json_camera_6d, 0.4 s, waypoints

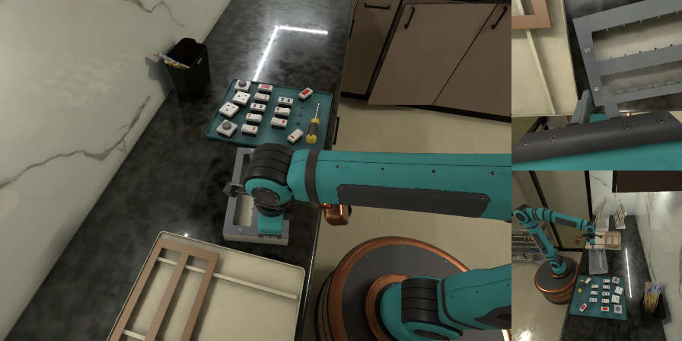R 35 133 652, 3 57 82, 8 -82 56, 22. Base. Camera 692, -3 -57 -82
{"arm": {"position": [0.035, 0.133, 0.652], "rotation": [-0.996, -0.046, 0.070, 0.078, -0.822, 0.563], "gripper": 0.022}, "base": [0.000, 0.000, 0.000]}

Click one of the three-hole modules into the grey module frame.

{"arm": {"position": [0.021, 0.048, 0.665], "rotation": [-0.999, 0.037, 0.012, -0.023, -0.823, 0.567], "gripper": 0.031}, "base": [0.000, -0.001, 0.001]}
